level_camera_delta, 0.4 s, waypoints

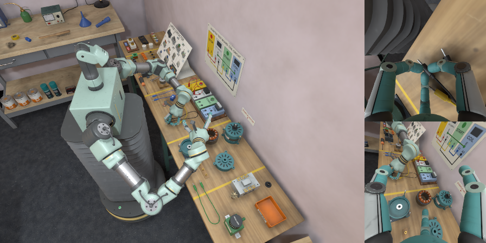R 86 918 708, 9 34 94, 98 11 -13, 142, tips 0 -82 147, 71 41 147, -71 41 147. L -94 1202 941, -46 84 -29, -11 27 96, 11, tips 0 14 132, 11 -7 131, -11 -7 132. Base. Camera 1220, 0 78 62, 100 0 0

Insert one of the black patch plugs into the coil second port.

R500500500500500500500 L500492500500500500498t500498499i502499502m501504498 B500500500
